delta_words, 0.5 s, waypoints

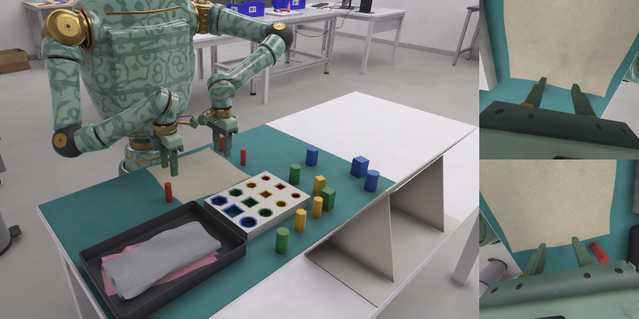R -205 556 930, 0 100 1, 61 1 -79, 49. L -52 555 1048, 0 100 0, -61 1 79, 49. Base. Camera 1367, 1 49 87, 100 -1 0

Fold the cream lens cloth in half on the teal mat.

R left 1 down 45 away 2 L down 46 away 2 tipaway 0 B500500500
